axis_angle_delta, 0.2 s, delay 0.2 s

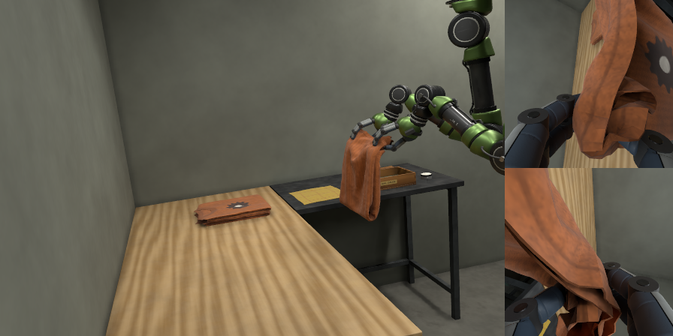R 469 -367 361, 92 -6 -38, 39 11 92, 1, tips 0 -13 146, 12 6 148, -12 6 148. L 421 -181 361, 87 -28 -40, -45 -12 -89, 0, tips 0 11 146, 12 -6 148, -12 -6 148. Base. Camera 755 1406 646, 8 -98 -20, -99 -5 -12

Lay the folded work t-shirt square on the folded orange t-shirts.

right position: -0.5 -0.7 0.0; rotation: 0.50 0.85 0.18 0.1; gripper: 0.0; thumb: 0.0 1.8 -0.8; index: 0.0 -1.7 -0.8; middle: 0.0 -1.7 -0.8
left position: -0.5 -0.7 0.0; rotation: -0.32 0.23 -0.92 0.1; gripper: 0.0; thumb: 0.0 -1.9 -0.9; index: 0.0 1.5 -0.7; middle: 0.0 1.6 -0.8
base: 0.0 0.0 0.0
